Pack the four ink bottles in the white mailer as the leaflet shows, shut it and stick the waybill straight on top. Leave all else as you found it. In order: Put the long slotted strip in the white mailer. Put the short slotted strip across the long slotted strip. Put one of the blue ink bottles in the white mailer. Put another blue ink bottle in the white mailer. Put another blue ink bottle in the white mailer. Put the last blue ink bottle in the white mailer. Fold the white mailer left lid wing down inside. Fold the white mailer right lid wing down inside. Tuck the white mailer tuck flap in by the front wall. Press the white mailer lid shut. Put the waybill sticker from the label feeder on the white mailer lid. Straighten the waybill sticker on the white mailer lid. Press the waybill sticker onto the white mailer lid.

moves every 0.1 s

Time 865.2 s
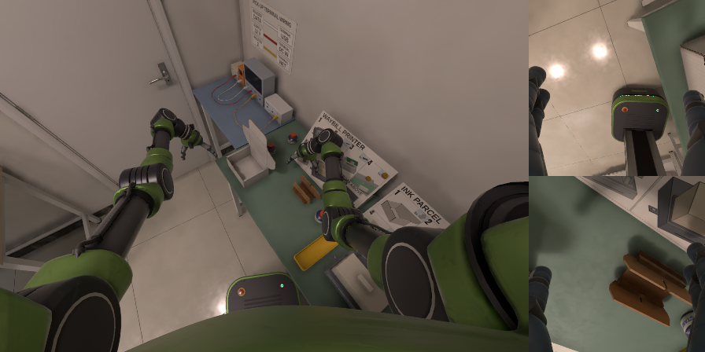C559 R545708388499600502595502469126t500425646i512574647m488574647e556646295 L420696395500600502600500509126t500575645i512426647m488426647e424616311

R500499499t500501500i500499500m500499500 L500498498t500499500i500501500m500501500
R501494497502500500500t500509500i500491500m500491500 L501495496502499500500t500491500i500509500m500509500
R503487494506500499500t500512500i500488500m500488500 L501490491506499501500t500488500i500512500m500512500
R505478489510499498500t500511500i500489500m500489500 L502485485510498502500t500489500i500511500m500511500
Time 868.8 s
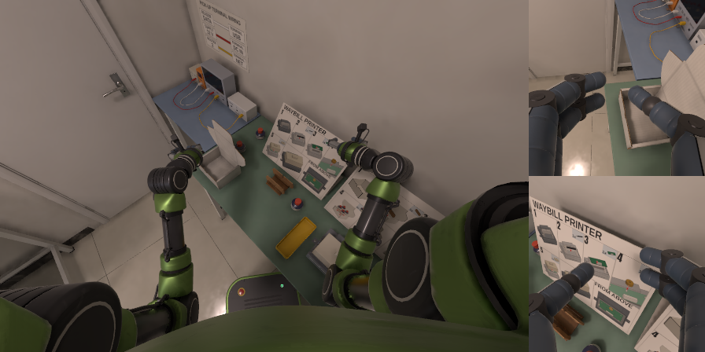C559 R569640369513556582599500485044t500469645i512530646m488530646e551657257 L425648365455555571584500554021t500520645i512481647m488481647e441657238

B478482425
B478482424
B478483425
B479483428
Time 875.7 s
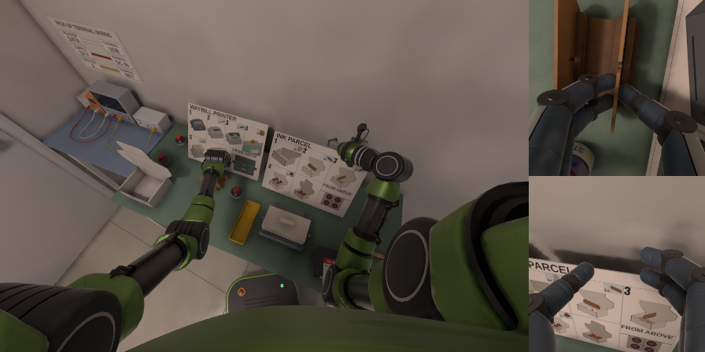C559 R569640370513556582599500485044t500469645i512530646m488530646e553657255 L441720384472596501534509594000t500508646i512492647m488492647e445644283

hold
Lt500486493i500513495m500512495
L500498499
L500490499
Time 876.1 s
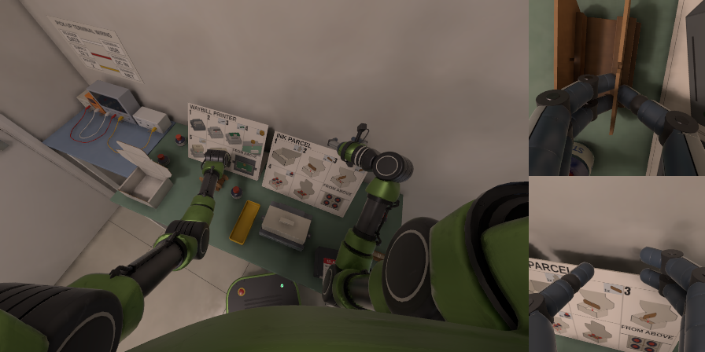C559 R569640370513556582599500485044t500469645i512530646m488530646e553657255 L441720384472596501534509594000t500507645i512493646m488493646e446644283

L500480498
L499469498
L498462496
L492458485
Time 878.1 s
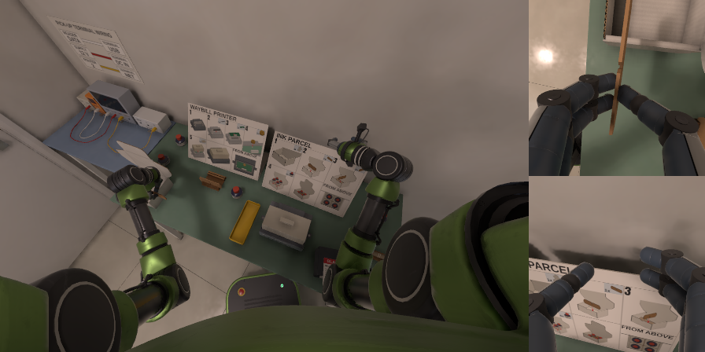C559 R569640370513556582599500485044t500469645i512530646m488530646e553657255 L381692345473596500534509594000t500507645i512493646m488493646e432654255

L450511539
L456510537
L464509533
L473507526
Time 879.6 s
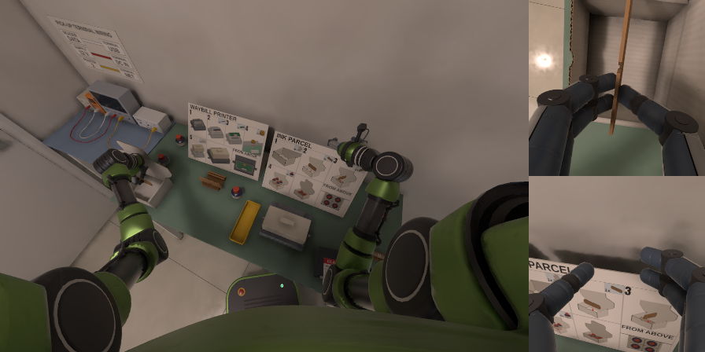C559 R569640370513556582599500485044t500469645i512530646m488530646e553657255 L359698364473596501534509594000t500507645i512493646m488493646e417645275

hold
L501509499499499501500
L501520499498498501500
L501529500
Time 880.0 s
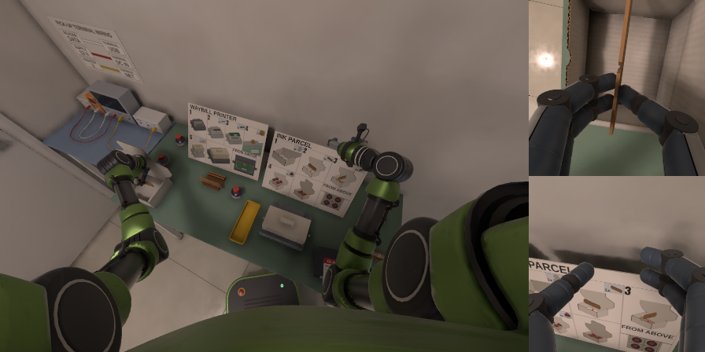C559 R569640370513556582599500485044t500469645i512530646m488530646e553657255 L360702364472596499533511594000t500507645i512493646m488493646e417645275

L501531500499499501500
L500532499
L500532499
L500528499
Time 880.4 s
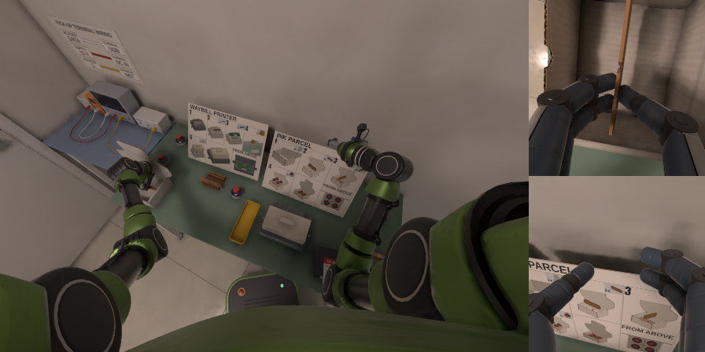C559 R569640370513556582599500485044t500469645i512530646m488530646e553657255 L359714364471596498532512594000t500507645i512493646m488493646e417644277

L501523499
L501518499
L501514498t500490496i500510496m500510496
Lt500496499i500503499m500503499
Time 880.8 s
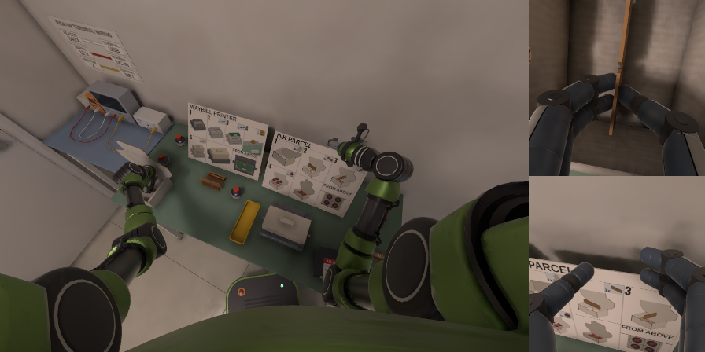C559 R569640370513556582599500485044t500469645i512530646m488530646e553657255 L360721364471596498532512594000t500508645i512493647m488493646e416643278

L500502499t500501500i500499500m500499500
Lt500502500i500498500m500498500
Lt500503500i500497500m500497500
Lt500504500i500496500m500496500
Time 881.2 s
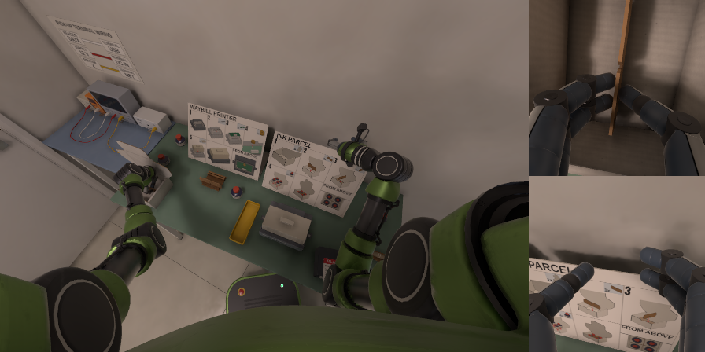C559 R569640370513556582599500485044t500469645i512530646m488530646e553657255 L360721364471596498532512594004t500511645i512490647m488490647e416643278

Lt500506500i500494500m500495500
L501499499
Li500497500
hold
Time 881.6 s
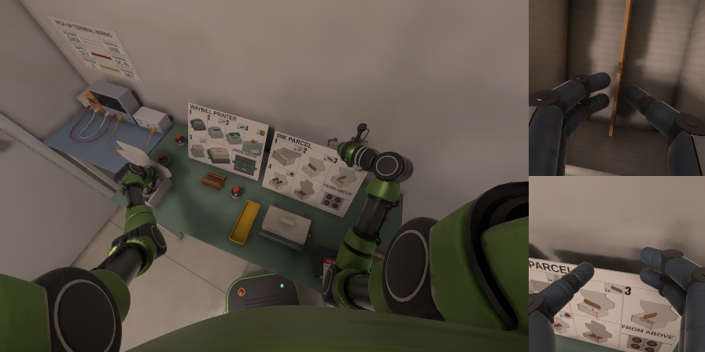C559 R569640370513556582599500485044t500469645i512530646m488530646e553657255 L360721364471596498532512594013t500516645i512485647m488486647e416643278

Lm500499500
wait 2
L500489499
L500479499
L500468499
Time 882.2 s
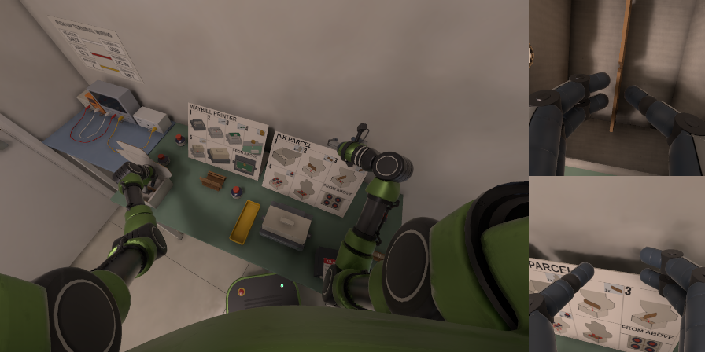C559 R569640370513556582599500485044t500469645i512530646m488530646e553657255 L360718364471596498532511594014t500516645i512485647m488485647e416643277

L503464497t500504500i500496500m500496500
L515464489505500502500
L529469478510500504500
L544479468515501506500
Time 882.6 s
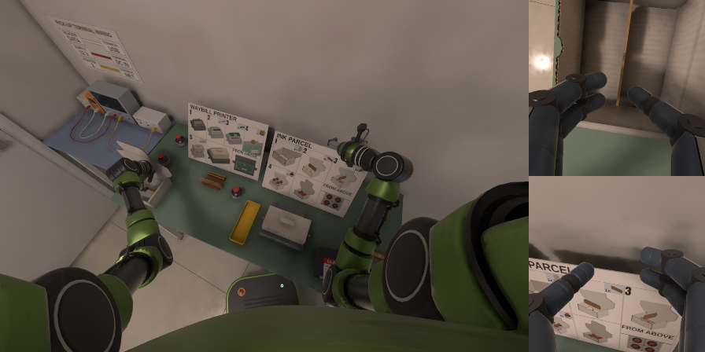C559 R569640369513556582599500485044t500469645i512530646m488530646e554657254 L364706361469595503532507594021t500520645i512482647m488482647e422648269

L553486463518501507500
L559492463519500507500
L561494467517500507500
L563497475514500506500
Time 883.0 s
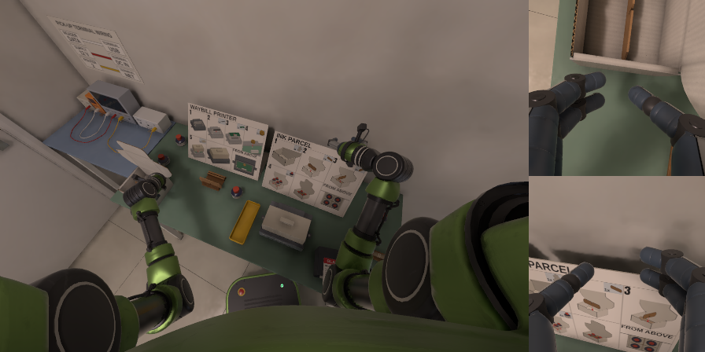C559 R569640370513556582599500485044t500469645i512530646m488530646e553657255 L383702350461589523532490594022t500520645i512481647m488481647e439657244

L565499484511500505500
L565502496506500503500
L565503507501501501500
L562505520495501499500
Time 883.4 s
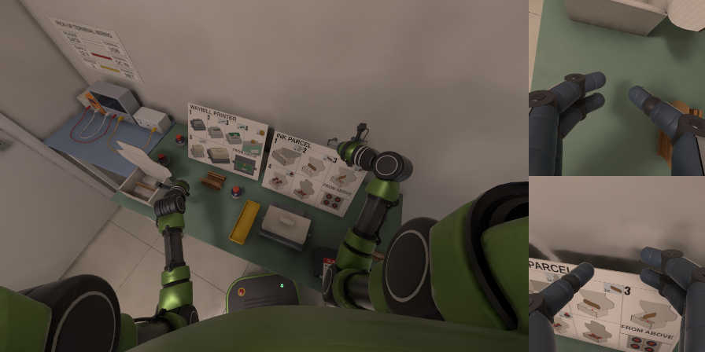C559 R569640370513556582599500485044t500469645i512530646m488530646e553657256 L406702348457585531533483593022t500520645i512481647m488481647e444657231

L558507530491500498500
L553508538487500496500
L548509542485500495500
L541508540485500495500
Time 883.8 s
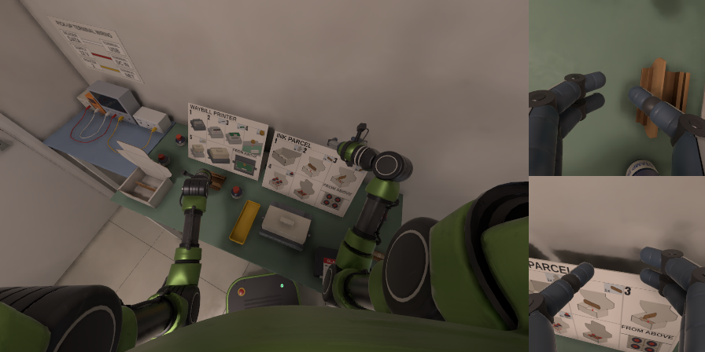C559 R569640370513556582599500485044t500469645i512530646m488530646e553657255 L425705360460590519533495594022t500520645i512481647m488481647e443656247

L535506535486500495500
L526505527489501496500
L518503519492501497500
L510501510
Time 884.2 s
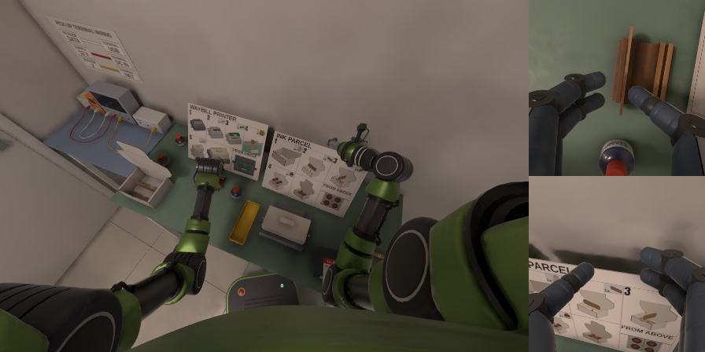C559 R569640370513556582599500485044t500469645i512530646m488530646e553657255 L435708370464593505533508594022t500520645i512481647m488481647e444653264

hold
hold
hold
hold
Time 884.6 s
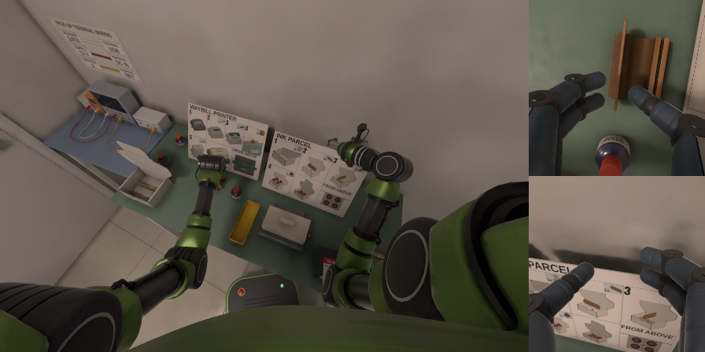C559 R569640370513556582599500485044t500469645i512530646m488530646e553657255 L437708372465593504534509594022t500520645i512481647m488481647e445652267

hold
hold
L499500499
L498500499
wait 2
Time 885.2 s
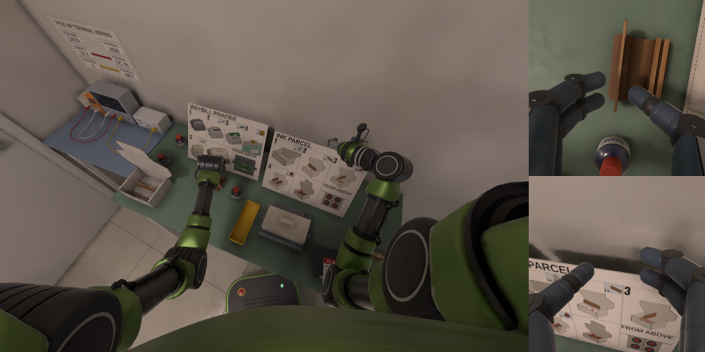C559 R569640370513556582599500485044t500469645i512530646m488530646e553657255 L436708372465593504534509594022t500520645i512481647m488481647e445652267

hold
L500509499
L500519499
L499526498
L499526498
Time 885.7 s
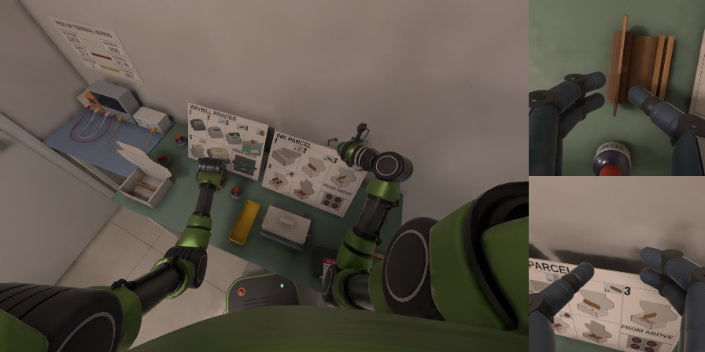C559 R569640370513556582599500485044t500469645i512530646m488530646e553657255 L436713372465593504534509594022t500520645i512481647m488481647e445652267

L499523498
L500517499
L500510499
hold
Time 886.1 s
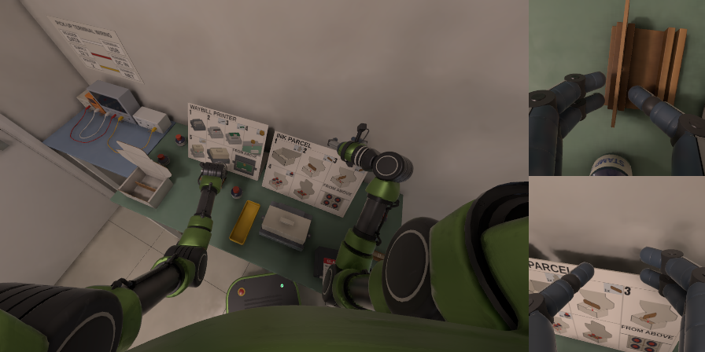C559 R569640370513556582599500485044t500469645i512530646m488530646e553657255 L436720372465593504534509594022t500520645i512481647m488481647e445652268

hold
Lt500496500i500505500m500505500
Li500506500
Lt500496500i500506500m500505500
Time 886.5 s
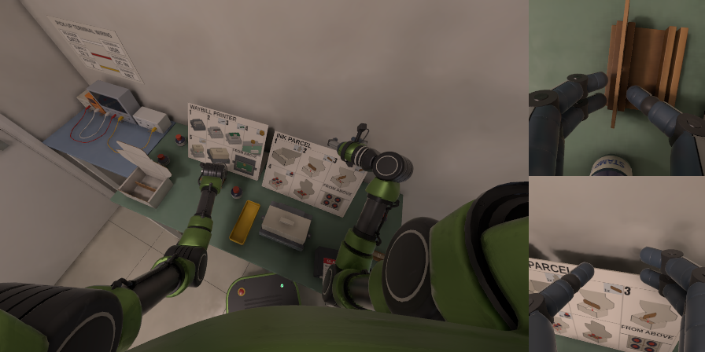C559 R569640370513556582599500485044t500469645i512530646m488530646e553657255 L436721371465593504534509594016t500517645i512484647m488484647e445652268

Lt500496500i500506500m500506500
Lt500496500i500506500m500505500
Lt500496500i500506500m500506500
Lt500496500i500506499m500506499
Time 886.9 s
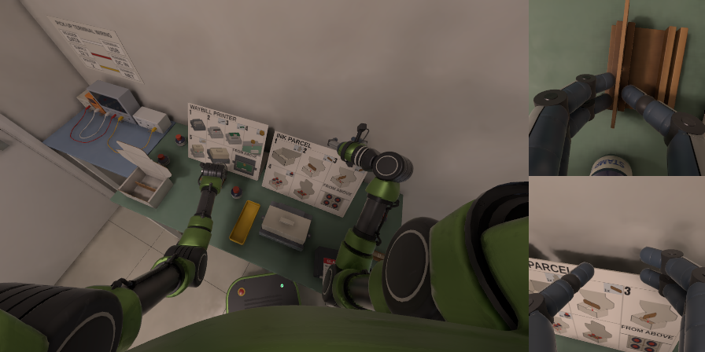C559 R569640370513556582599500485044t500469645i512530646m488530646e553657255 L436721371465593504534509594005t500513645i512491647m488490647e445652268

Lt500496500i500505499m500506499
Lt500495500m500504500
Lt500497498i500503499m500502499
Lt500491496i500507497m500506497
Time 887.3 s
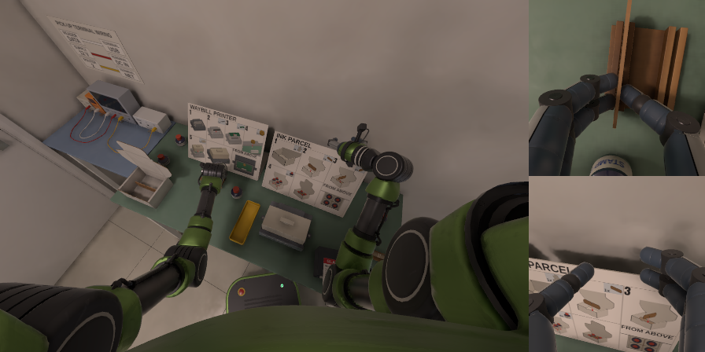C559 R569640370513556582599500485044t500469645i512530646m488530646e553657255 L436721372465593504534509594000t500510646i512493647m488493647e445652268

Lt500486492i500512494m500511494
Li500512494
Lt500486493i500513494m500512495
R501500498 L500498499
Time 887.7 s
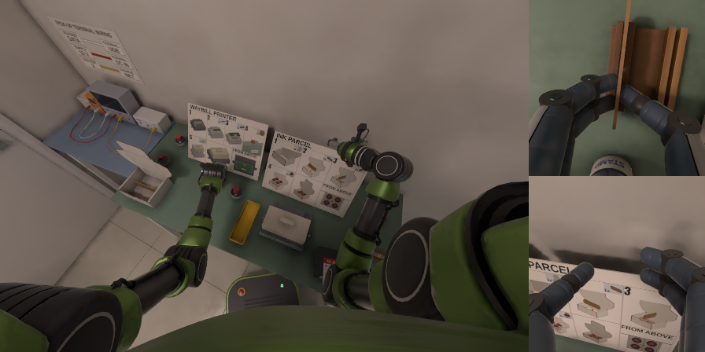C559 R569640370513556582599500485044t500469645i512530646m488530646e553657255 L436721371465593504534509594000t500509644i512494646m488494646e445652268

R507503494500502500500 L500492499
R516507488501504501500 L499484499
R525512482501507501500 L499477499
R533517477501509502500 L500472499
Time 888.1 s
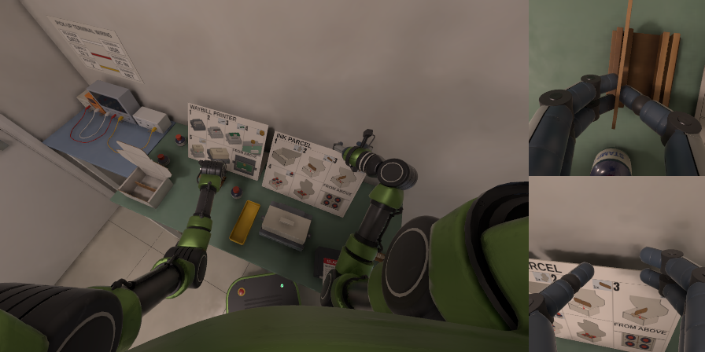C559 R575643366516556581598501479044t500469645i512530646m488530646e552657251 L436715371465593504534509594000t500509644i512495646m488494646e445652267

R539522474500511503500 L500470498
R543526471499512504500 L500470499
R544530471497512505500 L499474499
R544533472495512506500 L499479499
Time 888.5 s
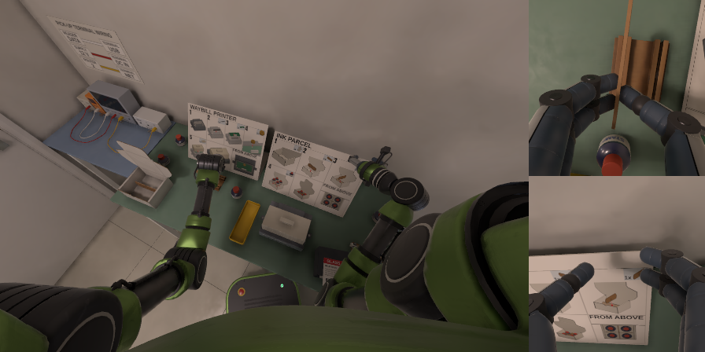C559 R591652356524558577594506466044t500469645i512530646m488530646e546656245 L436705372465593504534508594000t500509644i512495646m488494646e444652266

R542536473493512508500 L499487499
R541538474491511508500
R539540475488511509500
R538541476486510510500 L500500499500499500500
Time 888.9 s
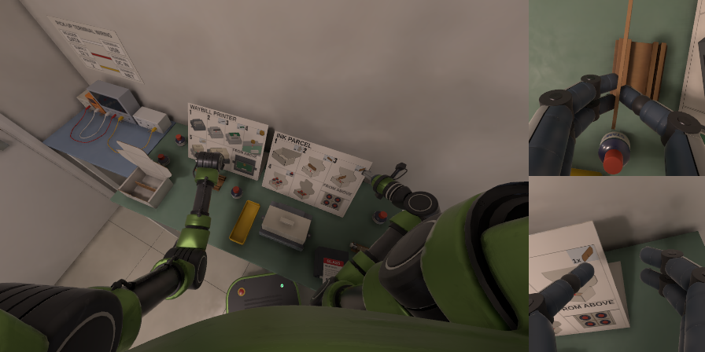C559 R606667347527570567588511453044t500469645i512530646m488530646e545656246 L436703372465593504534509594000t500509644i512495646m488494646e444652266

R536542478485510511500
R535543479485509511500
R533543480484509510500 L500499499
R532543480483509510500
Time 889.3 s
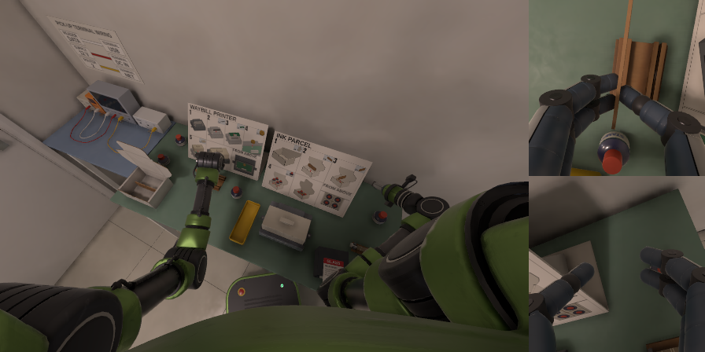C559 R618683340523584549580512442044t500469645i512530646m488530646e550657251 L436703372465593504533509594000t500509644i512495646m488494646e444652267

R530543481483508510500
R529541482483508510500
R525537485484507509500
R522532487486506508500
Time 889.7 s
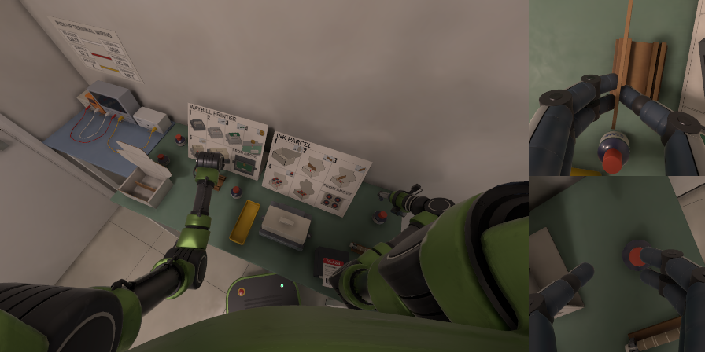C559 R628698334516594529573509432044t500469645i512530646m488530646e559656257 L436703372465593504533509594000t500509644i512495646m488494646e444652266

R517525489489505506500
R512518491492504504500
R506510494
hold
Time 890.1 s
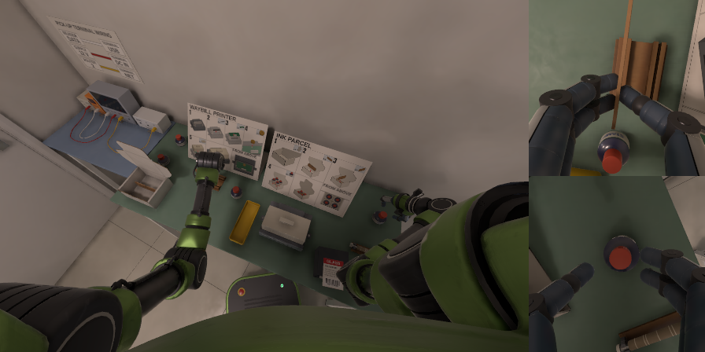C559 R632704331512597520570506429044t500469645i512530646m488530646e565656261 L436703371465593504533509594000t500509644i512495646m488494646e444652266

hold
hold
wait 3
R499498499
hold
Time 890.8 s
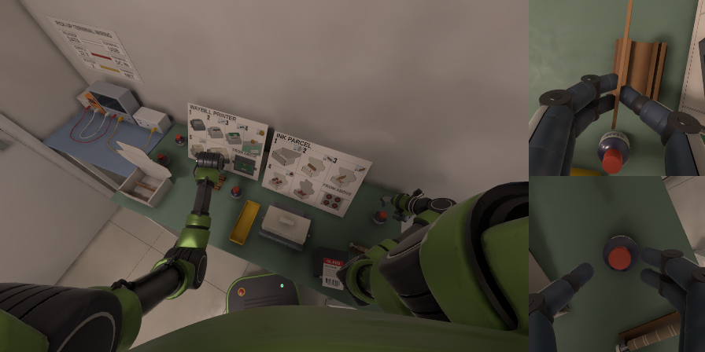C559 R632704331512597520570506429044t500469645i512530646m488530646e565656261 L436703372465593504533509594000t500509644i512495646m488494646e444652266

hold
hold
R498509498
R498518498 Lt500487494m500512494
R498526498
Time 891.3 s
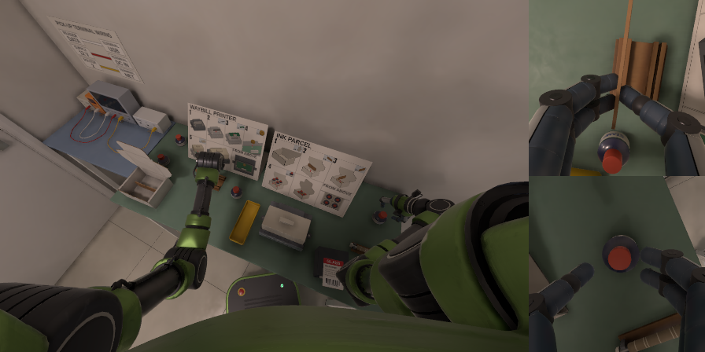C559 R632707331512597520570506429044t500469645i512530646m488530646e565656260 L436703372465593504533509594000t500509644i512495646m488494646e444652266

R498526498
R498522498
R499516499500500500500
R499509499
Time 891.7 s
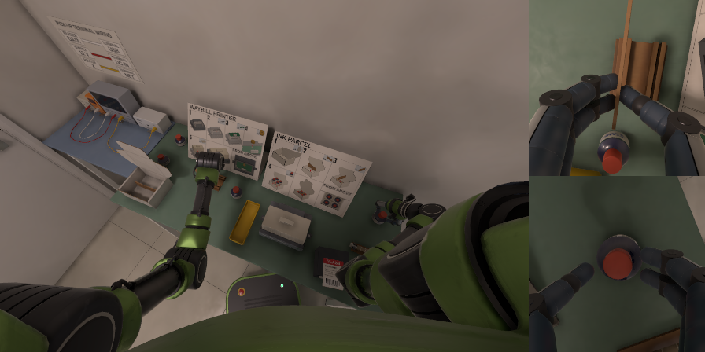C559 R632715331512597520570506429044t500469645i512530646m488530646e564656260 L436703372465593504533509594000t500509644i512495646m488494646e444652266

hold
hold
Rt500504500i500496500m500496500
Rt500512500i500488500m500488500
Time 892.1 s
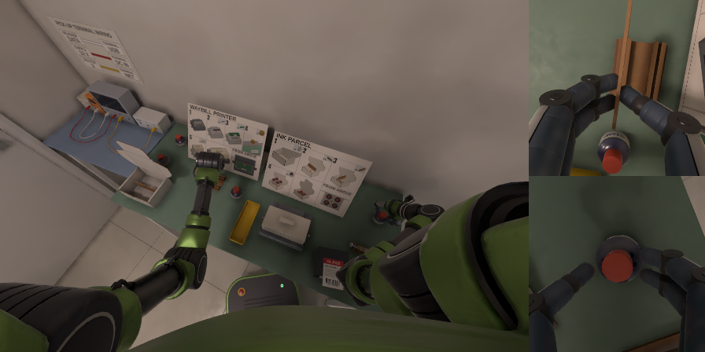C559 R632717331512597520570506429043t500470645i512530646m488530646e565656260 L436703372465593504533509594000t500509644i512495646m488494646e444652266

hold
Rt500512500i500488500m500488500
Rt500502499i500499499m500499499
Rt500508496i500494497m500495497
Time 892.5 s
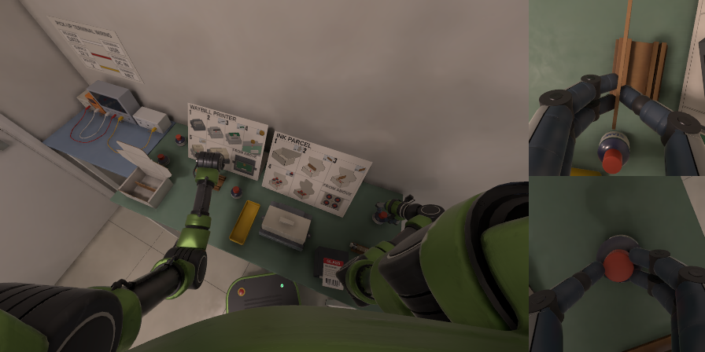C559 R632716331512597520570506429023t500479646i512520647m488519647e565656260 L436703372465593504533509594000t500509644i512495646m488494646e444652266

Rt500516492i500488495m500489495
Rt500519491i500485494m500487495
Ri500484494m500486495
Rt500517493m500485495
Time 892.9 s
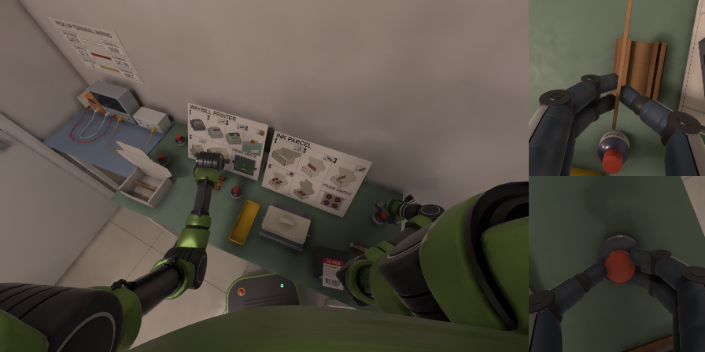C559 R631717331512597520570506429020t500482643i512520646m488519645e564656260 L436703372465593504533509594000t500509644i512495646m488494646e444652266

hold
hold
R500490499 L506495491500504500500
R500480499 L513490483500509500500
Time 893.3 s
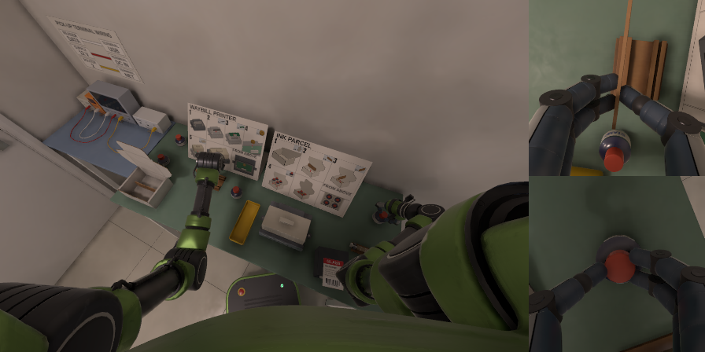C559 R632715331512597520570506429020t500482643i512520646m488519646e565656260 L437702370465593504535509593000t500509644i512495646m488494646e444652266

R500469499 L522485472500514500500
R498461498500501500500 L528480465500518500500
R493453497500503500500 L532478460500520500500
R487447496500506500500 L535476458500522500500
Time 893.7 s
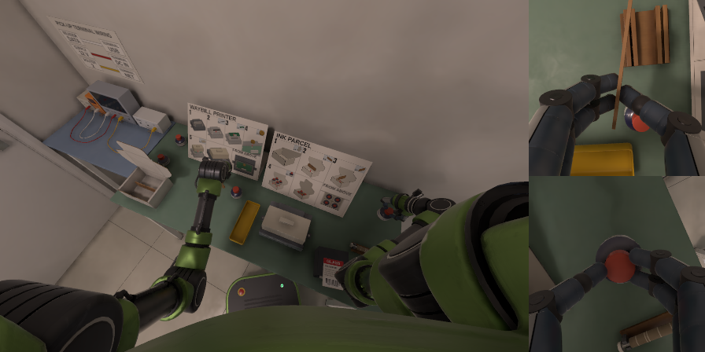C559 R630701330513597519568506427020t500482643i512520646m488519646e564656260 L447696359466593513555509583000t500509644i512495646m488494646e445655254

R478445494500511500500 L535476457499522500500
R472446493500514500500 L536475457499523499500
R470453492500514500500 L536475457499523499500
R474461493500513500500 L536475456500523499500
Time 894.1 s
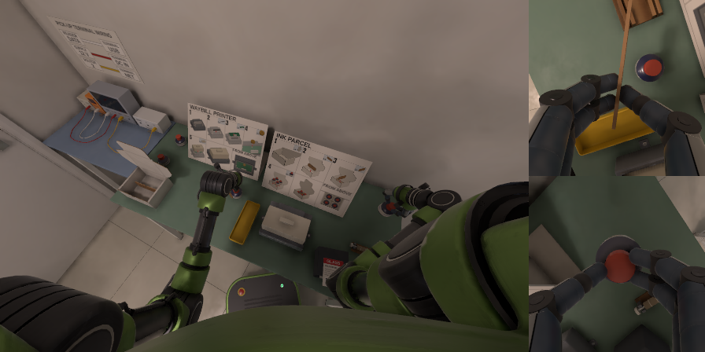C559 R622683328516597517556505417020t500482643i512520646m488519646e557657256 L461687344471593521576509565000t500509644i512495646m488494646e444657242

R480471495500510500500 L536476456500522500500
R487479496500507501500 L537476456499522500500
R493488497 L537476457499522500500
Rt500516494i500483494 L536476458499522500500
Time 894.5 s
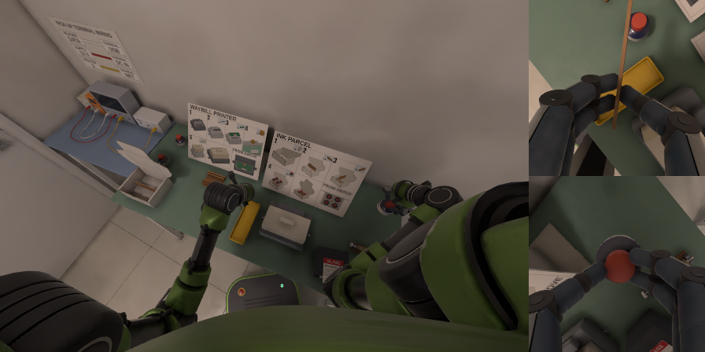C559 R617677327517597516549506413020t500482643i512520646m488519646e554657254 L474678329477593528590509542000t500509644i512495646m488494646e441657233

L533478461499521499500
R499499499 L528480465499518499500
L522485473499514499500
L516489480500510500500
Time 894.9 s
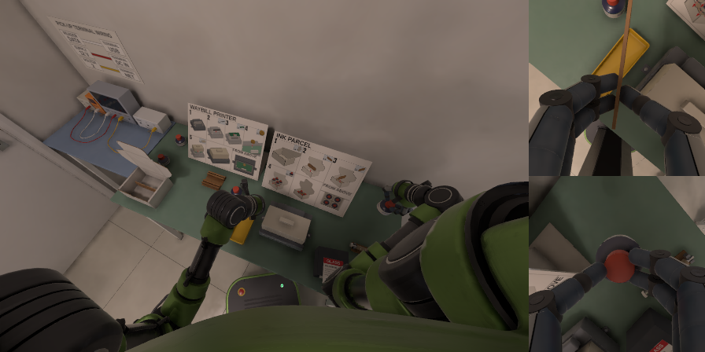C559 R617677327516597516549506413020t500482644i512519646m488518646e554657254 L484672318484593532597509522000t500509644i512495646m488494646e438656229

L509494488500506500500
hold
hold
hold
hold
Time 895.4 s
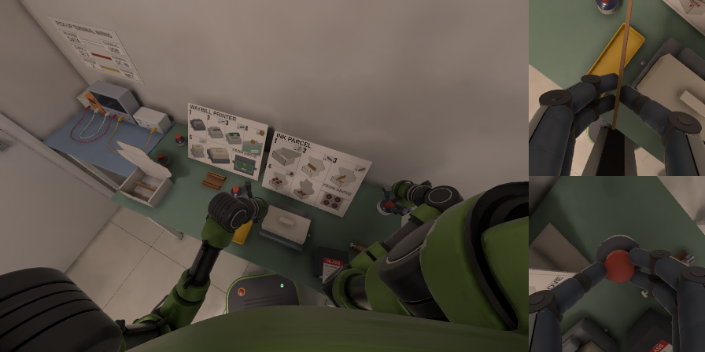C559 R617677327516597516549506413020t500482644i512519646m488518646e554657254 L486671316485593533598509518000t500509644i512495646m488494646e438656229

L499499499 B501502500
B502507500
B505514500
B508522500
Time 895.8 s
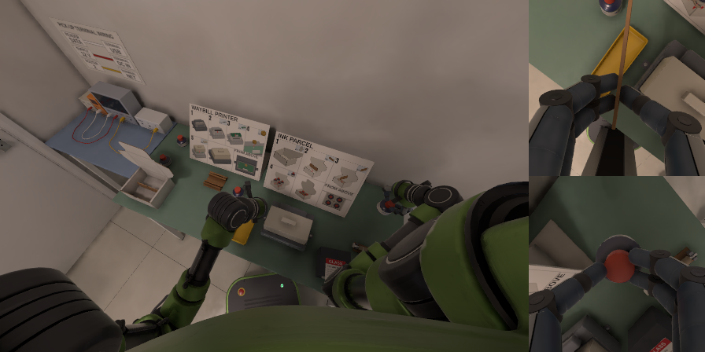C559 R616677328516597516549506413020t500482644i512519646m488518646e553657255 L485671317485593533598509518000t500509644i512495646m488494646e437656229

B511529500
R496497500500500499500 B513536500
R497498500 B516543500
B518549500
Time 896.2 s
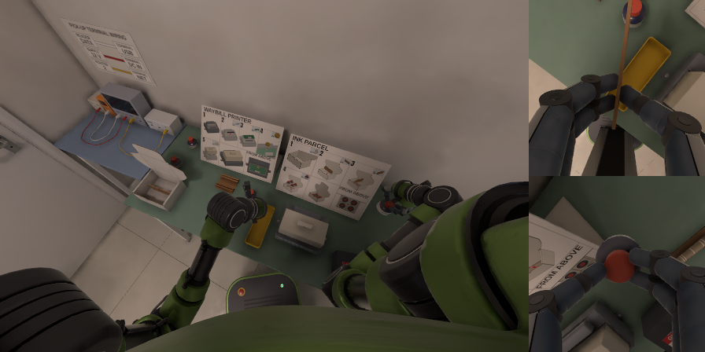C559 R617677327517597516549506413020t500482644i512519646m488518646e556657254 L485671316485593533598509518000t500509644i512495646m488494646e439656228

B519554500
Lt500488495m500513494 B521558500
B523562500
B524564500
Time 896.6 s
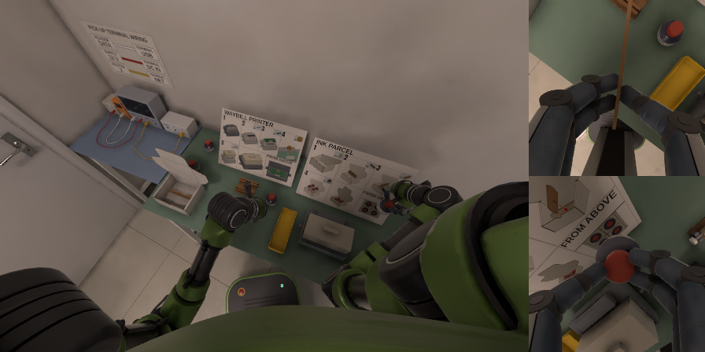C559 R617677328517597516549506413020t500482644i512519646m488518646e557657254 L485671316485593533598509518000t500510645i512495646m488495646e441656228

B524567500
B525568500
B525569500
B525568501
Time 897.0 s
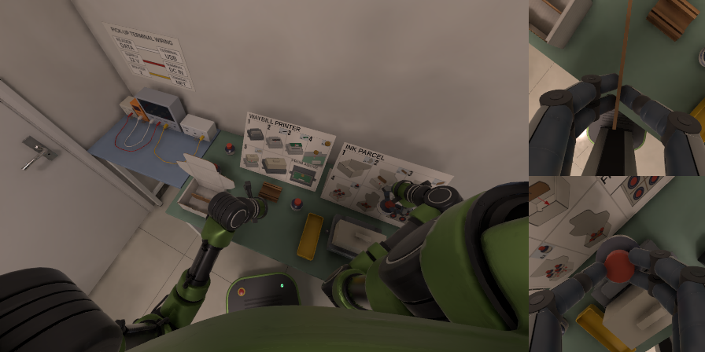C559 R617677327517597516549506413020t500482644i512519646m488518646e558657253 L486671316485593533598509518000t500510645i512495646m488495646e442656228

B524567501
B523565500
B522562500
B521558500
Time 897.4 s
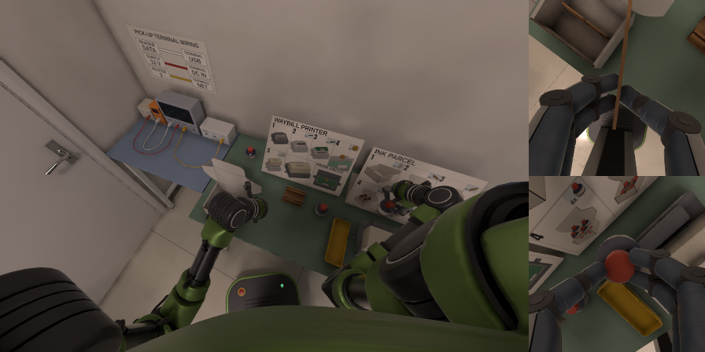C559 R618677327517597516549506413020t500482644i512519646m488518646e558657253 L486671316486593533598509518000t500510645i512495646m488495646e442656228

B520553500
B518548500
B516542500
B513536500
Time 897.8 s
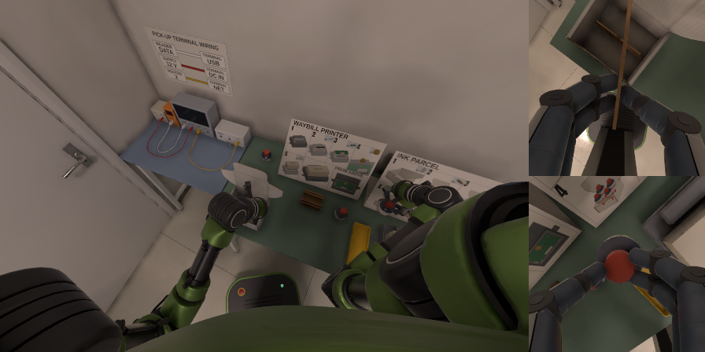C559 R618677327517597516549505413020t500482644i512519646m488518646e557657253 L486671316486593533598509518000t500510645i512495646m488495646e441656228

B510529500
B508522500
Rt500516495 B505514500
B502507500
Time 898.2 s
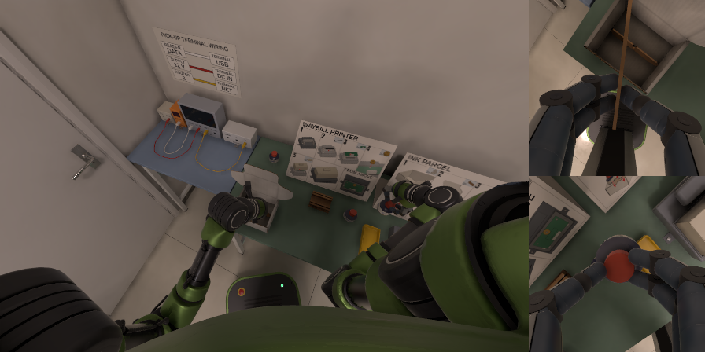C559 R618676327517597516549505413020t500481644i512519646m488518646e555657254 L487671316486593533598509518000t500510645i512495646m488495646e439656229

hold
hold
hold
hold
